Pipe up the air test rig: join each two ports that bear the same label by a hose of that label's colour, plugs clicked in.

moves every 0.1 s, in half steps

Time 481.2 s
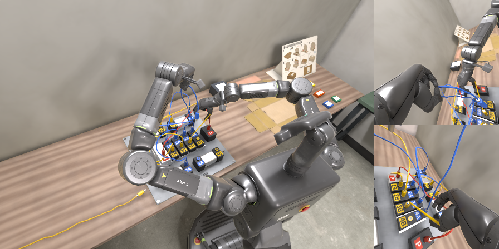C549 R540716446495600493406497533025t515527624i524567626m506567625r490541566l478539560e646657441 L515649429512596527461529413000t517462607i519448608m507455563r490457556l478458551e478641328

hold
hold
Rl500500501
Rt499491501
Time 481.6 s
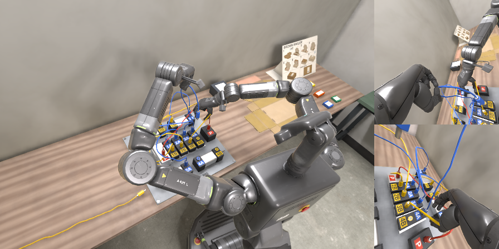C549 R540716446494600493406497533024t516528623i524567626m506567625r490541566l479539560e646657441 L515649429512596527461529413000t517462607i519448608m507455563r490457556l478458551e478641328

Rt499490501l499500500
Rl499500500
hold
hold
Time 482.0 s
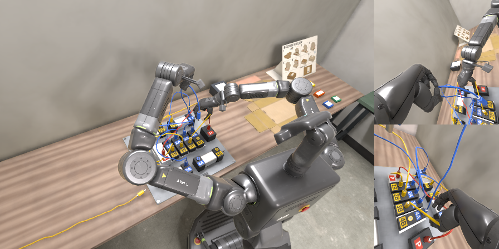C549 R540716446495600493406497533026t515526624i524567626m506567625r490541566l479539559e646657441 L515649429512596527461529413000t517462607i519448608m507455563r490457556l478458551e478641328

hold
hold
hold
hold
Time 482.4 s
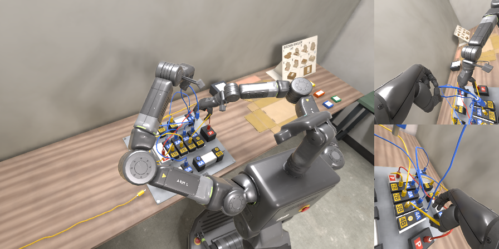C549 R540716446495600493406497533026t515526624i524567626m506567625r490541566l479539559e646657441 L515649429512596527461529413000t517462607i519448608m507455563r490457556l478458551e478641328

R506482502
R499488497t499493501
R496494492l499500501
R494498492t500494500
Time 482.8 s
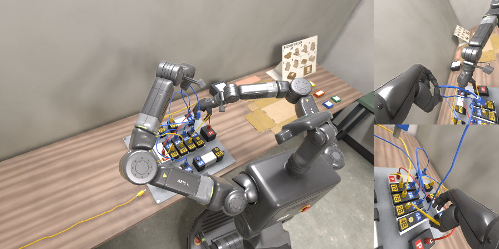C549 R540716445494600493406496534028t514524625i524567626m506567625r490541566l479539560e644658441 L515648429512596527461529413000t517462607i519448608m507455563r490457556l478458551e478641329

R498498495t501496500
Rt501497500
Rt502498500
Rt502499500
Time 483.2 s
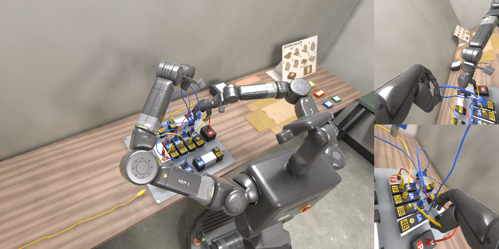C549 R539717444493599492406496533029t513523625i524567626m506567625r490541566l478539560e644658441 L515649429512596526461529413000t517462607i519448608m507455563r490457556l478458551e478642328

Rt502500500r500497501l499499500
Rr499501505l497500504
Rr499501505l496500504
Rr499501505l495500504
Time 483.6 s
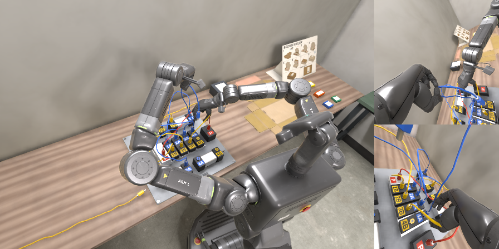C549 R539717444493599492406496533028t514524625i524567626m506567625r489540570l476538563e643658441 L515649429512596527461529413000t517462607i519448608m507455563r490457556l478458551e478642328

Rr499501505l496500504
Rr499502505l497501504
Rr500502505l497501504
Rr500502505l497501504
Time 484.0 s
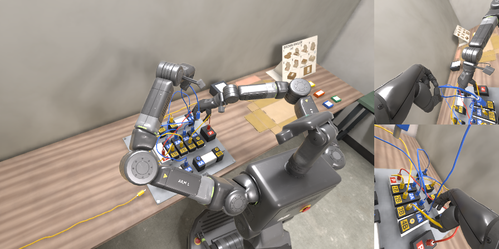C549 R539717444493599492406496533028t515524625i524567626m506567625r488542577l475539567e643658441 L515649429512596527461529413000t517462607i519448608m507455563r490457556l478458551e478642328

Rr500502505l497501504
Rr500503505l497501504
Rr500503505l497501504
Rr500503505l497501504
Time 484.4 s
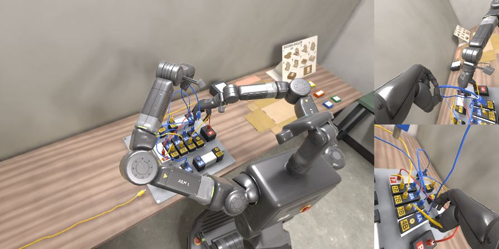C549 R539717444493599492406496533028t515524625i524567626m506567625r488545583l475539571e643658441 L515649429512596527461529413000t517462607i519448608m507455563r490457556l478458551e478642328

Rr500503505l496501504
Rr500504505l496502504
Rr500504505l496502504
Rr500504505l496502504
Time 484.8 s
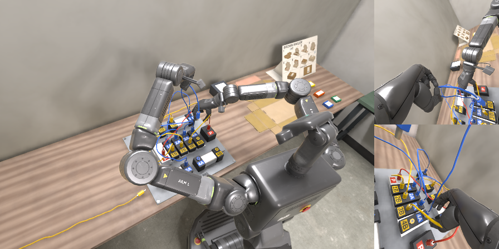C549 R539717444493599492406496533028t515524625i524567626m506567625r488550590l476541574e643658441 L515649429512596527461529413000t517462607i519448608m507455563r490457556l478458551e478642328

Rr500505505l496502504
Rr500505505l496502504
Rr500505504l495502504
Rr500505504l495502504
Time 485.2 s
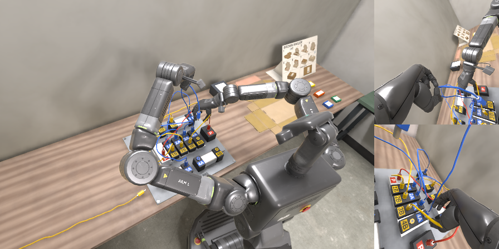C549 R539717444493599492406496533028t515524625i524567626m506567625r488556596l477541577e643658441 L515649429512596527461529413000t517462607i519448608m507455563r490457556l478458551e478642328

Rr500505504l495502504
Rl495502504
Rr500502503l495502504
Rr500502503l495503504
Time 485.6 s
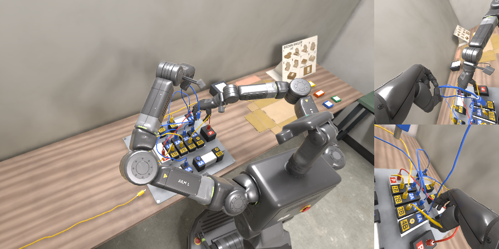C549 R539717444493599492406496533028t515524625i524567626m506567625r488561601l477542579e643658441 L515649429512596527461529413000t517462607i519448608m507455563r490457556l478458551e478642328

Rl495503504
Rr500502503l495503504
Rl495503504
Rr500501503l495503504
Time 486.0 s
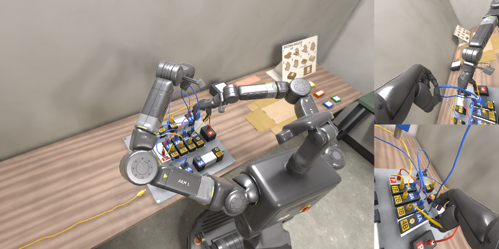C549 R539717444493599492406496533027t515525625i524567626m506567625r488563605l477547584e643658441 L515649429512596527461529413000t517462607i519448608m507455563r490457556l478458551e478642328

Rr500501502l494503504
Rr500501502l494501502
Rr500502502l493499502
Rr500502502
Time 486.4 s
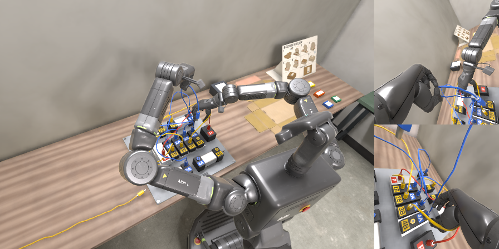C549 R538717444494599491405497532027t515525625i524567626m506567625r489565608l474551588e643658441 L515649429512596527461529413000t517462607i519448608m507455563r490457556l478458551e478642328

Rr500502502l495498501
Rr500501502l495497501
Rr499501502
Rr499501502l495497501
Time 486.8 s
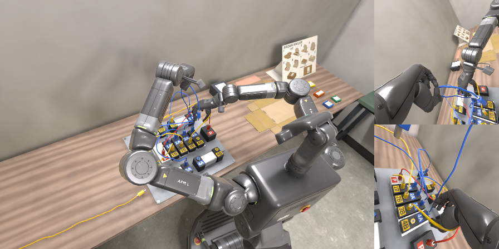C549 R538717444494599491405497532028t515525625i524567626m506567625r488567610l473551590e643659441 L515649429512596527461529413000t517462607i519448608m507455563r490457556l478458551e478642328

Rr500502502
R503488503501502509500r500502502l495498501
R499484502504502514500r500502502
R499482502504502518500r500502502l495498501
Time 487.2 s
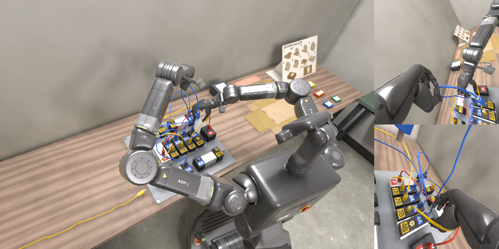C549 R537716444489599492405492532028t515525625i524567626m506567625r488569613l472552592e644659442 L515649429512596527461529413000t517462607i519448608m507455563r490457556l478458551e478642328

R499480502504504520500r500502502l495498501e516498501
R499480502504504520500r500502502e516496501
R499478502504502520500r500502502l494498501e515500501
R499476504504502520500r500502502
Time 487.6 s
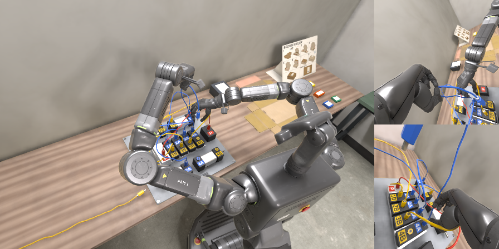C549 R535714443477597492407481531028t515525625i524567626m506567625r488572616l472552594e647659442 L515649429512596527461529413000t517462607i519448608m507455563r490457556l478458551e478642328

R499476504503504522500r500502502l494498501
R499474504505504523500r500502502l494498501
R501474503505504523500r500502502
R501474504505504521500r500503502l493498501
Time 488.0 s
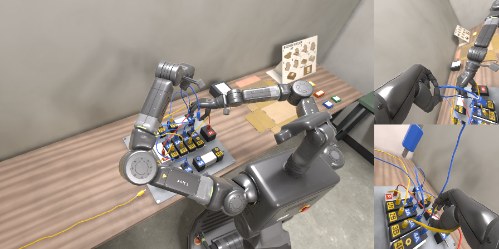C549 R532712443465594493410469530028t515524625i524567626m506567625r488575618l472553596e650662443 L515649429512596527461529413000t517462607i519448608m507455563r490457556l478458551e478642328

R502474505505504521500r500503502
R502474505505504521500r500503502l493499501
R502474505505504521500r500503501
R502474505506504519500r500503501l493499501
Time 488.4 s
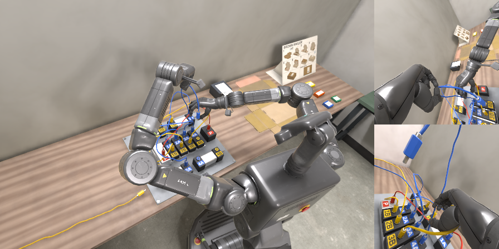C549 R530709443455589493414458529028t515524625i524567626m506567625r488579621l471554598e652666444 L515649429512596527461529413000t517462607i519448608m507455563r490457556l478458551e478642328

R504478506505506517500e509528503
Re506520502
Rl495498501
R498500499
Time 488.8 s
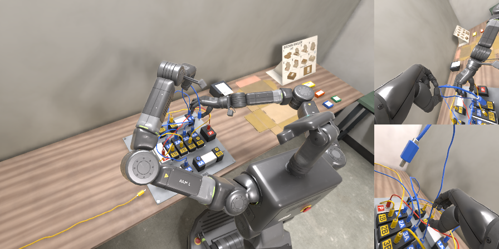C549 R531707444450586496417453530029t515523625i524567626m506567625r488580621l467555600e654669444 L516648429512596527461529413000t517462607i519448608m507455563r490457556l478458551e478642329

Rl496498501
Rl496498501
Rl496499501
R503498497l496499501
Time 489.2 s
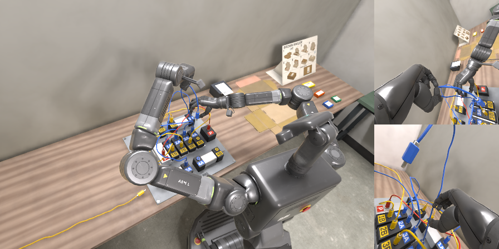C549 R530707443450586496417453530029t515523625i524567626m506567625r488580621l465557602e653670444 L515649429512596526461529413000t517462607i519448608m507455563r490457556l478458551e478642328

Rl496499501
R501498498
Rl496499500
Rl496499500
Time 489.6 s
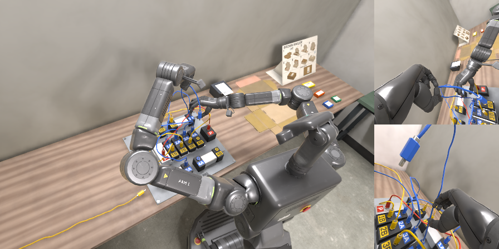C549 R530707443450586496417453530029t515523625i524567626m506567625r488580621l464558603e653670444 L515649429512596527461529413000t517462607i519448608m507455563r490457556l478458551e478642328

R503498499
hold
Rl497498500
hold
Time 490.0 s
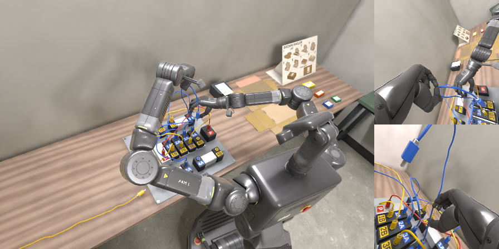C549 R530707443450586496417453530029t515523625i524567626m506567625r488580621l463559604e653670444 L515649429512596527461529413000t517462607i519448608m507455563r490457556l478458551e478642328

Rl497498500
Rl497498500
hold
Rl497498500
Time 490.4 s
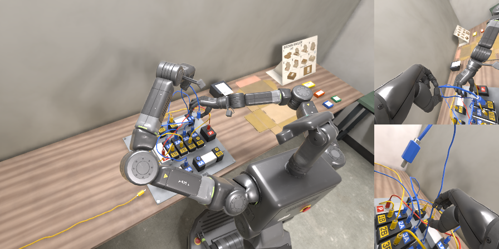C549 R530707443450586496417453530029t515523625i524567626m506567625r488580621l462560605e653670444 L515649429512596527461529413000t517462607i519448608m507455563r490457556l478458551e478642328

hold
Rl497499500
hold
Rl497499500
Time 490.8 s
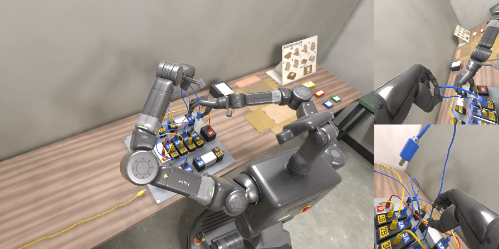C549 R530707443450586496417453530029t515523625i524567626m506567625r488580621l461561605e653670444 L515649429512596527461529413000t517462607i519448608m507455563r490457556l478458551e478642328

hold
Rl497498500
Rl497498500
hold
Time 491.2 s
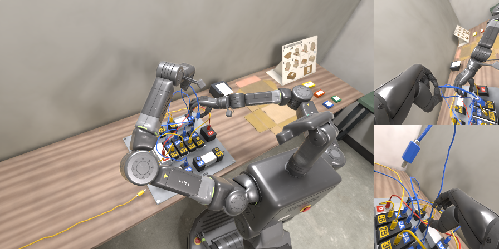C549 R530707443450586496417453530029t515523625i524567626m506567625r488580621l461561606e653670444 L515649429512596527461529413000t517462607i519448608m507455563r490457556l478458551e478642328

Rl497499500
hold
Rl497499500
hold
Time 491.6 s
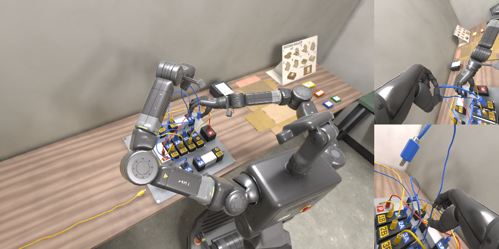C549 R530707443450586496417453530029t515523625i524567626m506567625r488580621l460562606e653670444 L515649429512596527461529413000t517462607i519448608m507455563r490457556l478458551e478642328

hold
Rl497499500
hold
hold
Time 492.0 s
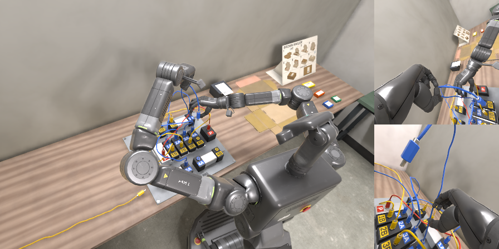C549 R530707443450586496417453530029t515523625i524567626m506567625r488580621l459563606e653670444 L515649429512596527461529413000t517462607i519448608m507455563r490457556l478458551e478642328

hold
hold
hold
hold
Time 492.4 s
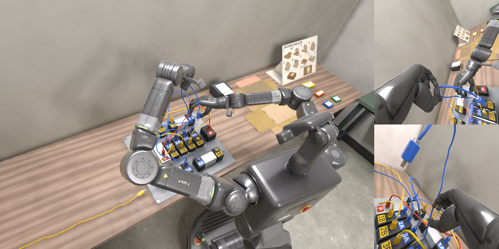C549 R530707443450586496417453530029t515523625i524567626m506567625r488580621l459563607e653670444 L515649429512596527461529413000t517462607i519448608m507455563r490457556l478458551e478642328

hold
hold
R508490494497504497500t500501500i500502500m500502501r501470483l514481487
R514484490492508493500r502459450l521474461
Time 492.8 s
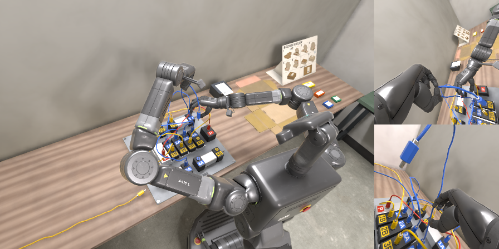C549 R531706443451587496417455533030t515523625i524568626m506568625r488559611l470551599e653669444 L515649429512596527461529413000t517462607i519448608m507455563r490457556l478458551e478642328

R520474486488514487500m500502500r502468452l516481457
R525468483483518481500l502494470
R526464481482520479500
R526466479482522479500r500500498
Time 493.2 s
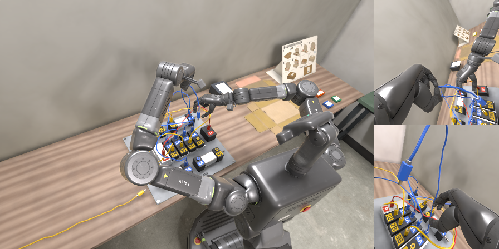C549 R536700439462592491417471548030t515524625i524569626m506569625r490539570l479539561e653661443 L515648429512596527461529413000t517462607i519448608m507455563r490457556l478458551e478642328

R528468480482522479500r500500498l500500499
R527466482482520479500r500500498
R527466482480520478500r500500498
R527466482479522480500e491454484
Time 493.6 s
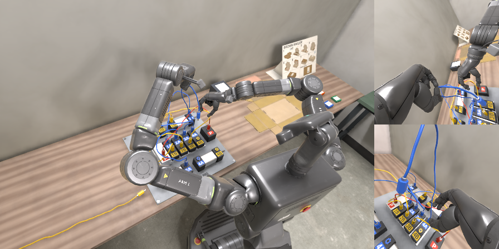C549 R542694436474595483423491564031t515524625i524569626m506570625r490539568l479539560e652652440 L515649429512596527461529413000t517462607i519448608m507455563r490457556l478458551e478642328

R527468482481520481500r500501499
R527468482482520479500r500501499
R522464478482520479500
R514462473482520479500r500501499
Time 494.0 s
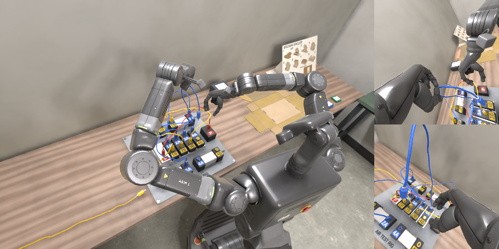C549 R547687431485595473434511574031t515524625i524569626m506570625r490540567l479539560e650644437 L515648429512596527461529413000t517462607i519448608m507455563r490457556l478458551e478642328

R488462462484516484500r500500499
R465464456489512488500
R462474463
R471484475499502497500
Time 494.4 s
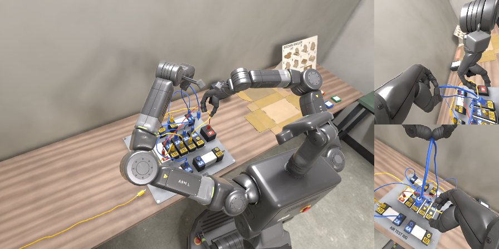C549 R541681423491594468441521578031t515524625i524569626m506570625r490540566l479539560e640638433 L515649428512596527461529413000t517462607i519448608m507455563r490457556l478458551e478642328

R488492487
hold
hold
hold
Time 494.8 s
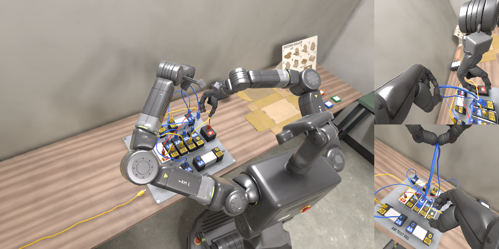C549 R540680422491594468441521578031t515524625i524569626m506570625r490540566l479539560e638638432 L515648429512596526461529413000t517462607i519448608m507455563r490457556l478458551e478642329

hold
hold
hold
hold
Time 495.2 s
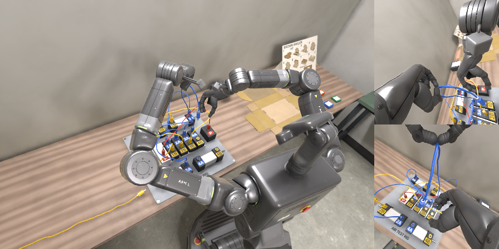C549 R539681422491594468441521578031t515524625i524569626m506570625r490540566l479539560e637638432 L515649429512596527461529413000t517462607i519448608m507455563r490457556l478458551e478642328

hold
hold
hold
hold
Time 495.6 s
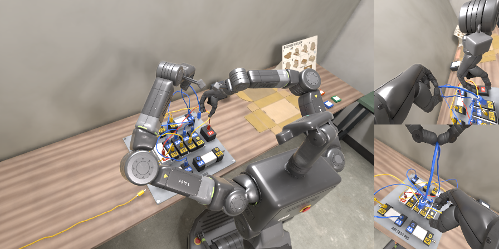C549 R540681422491594468441521578031t515524625i524569626m506570625r490540566l479539560e638638432 L515649429512596527461529413000t517462607i519448608m507455563r490457556l478458551e478642329

hold
hold
hold
hold
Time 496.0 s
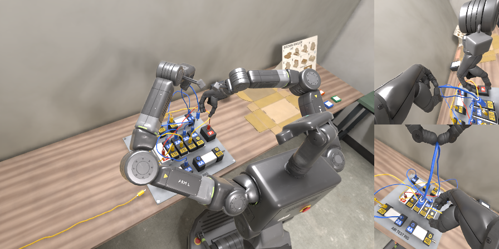C549 R539681422491594468441521578031t515524625i524569626m506570625r490540566l479539560e638638432 L515649429512596527461529413000t517462607i519448608m507455563r490457556l478458551e478642329

hold
hold
hold
hold
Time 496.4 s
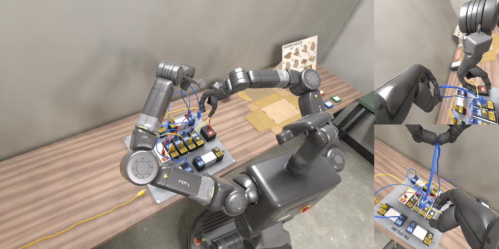C549 R539681422491594468441521578031t515524625i524569626m506570625r490540566l479539560e638638432 L515649429512596527461529413000t517462607i519448608m507455563r490457556l478458551e478642329

hold
hold
hold
hold
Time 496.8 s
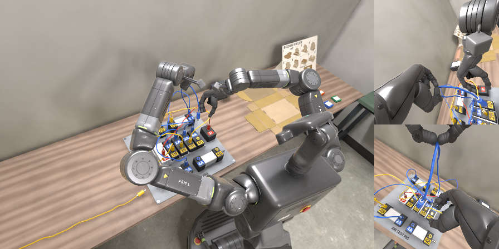C549 R539681422491594468441521578031t515524625i524569626m506570625r490540566l479539560e638638432 L515649429512596527461529413000t517462607i519448608m507455563r490457556l478458551e478642329

hold
hold
hold
hold
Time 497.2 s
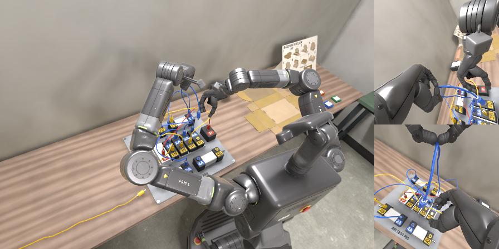C549 R539681422491594468441521578031t515524625i524569626m506570625r490540566l479539560e638638432 L515649429512596527461529413000t517462607i519448608m507455563r490457556l478458551e478642329

hold
hold
hold
hold
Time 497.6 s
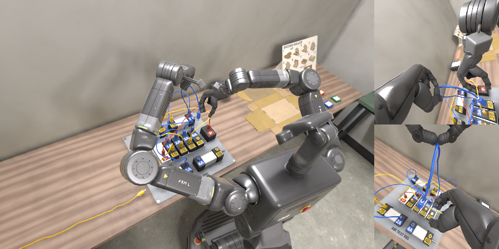C549 R539681422491594468441521578031t515524625i524569626m506570625r490540566l479539560e638638432 L515649429512596527461529413000t517462607i519448608m507455563r490457556l478458551e478642329

hold
hold
hold
hold
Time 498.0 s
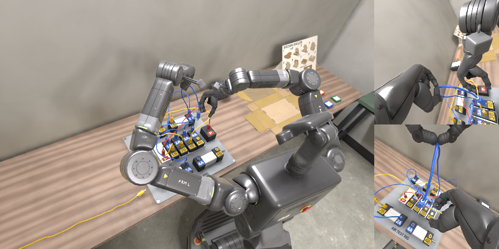C549 R539681422491594468441521578031t515524625i524569626m506570625r490540566l479539560e638638432 L515649429512596527461529413000t517462607i519448608m507455563r490457556l478458551e478642329

hold
hold
R490494492499500504500i500501500m500501500e491494495
R478488484497502508500
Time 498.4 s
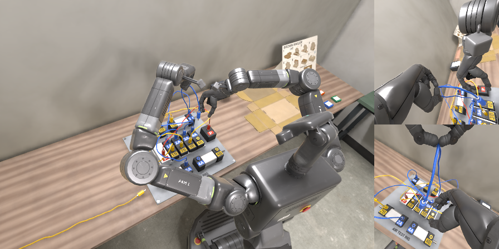C549 R538680422489594467441520578031t515524625i524570626m506570625r490540566l479539560e637637432 L515648429512596527461529413000t517462607i519448608m507455563r490457556l478458551e478642328

R470484477497502509500
R469484474495500509500
R472488478495500507500
R480490485497502508500
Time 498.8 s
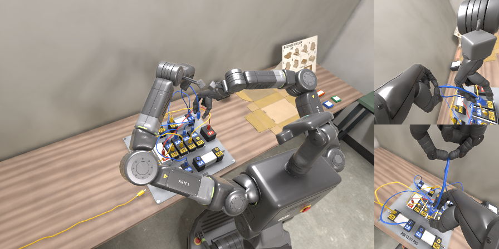C549 R531678417484592464440520578032t515524625i524570626m506570625r490540566l479539560e632637430 L515649429512596527461529413000t517462607i519448608m507455563r490457556l478458551e478642328

R491492490
hold
hold
R503498499
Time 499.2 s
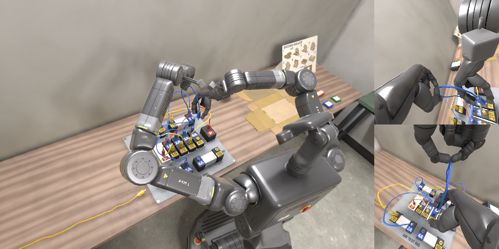C549 R530677416482592464440519578032t515524625i524570626m506570625r490540566l479539560e632637430 L515649429512596527461529413000t517462607i519448608m507455563r490457556l478458551e478642329

hold
hold
hold
hold
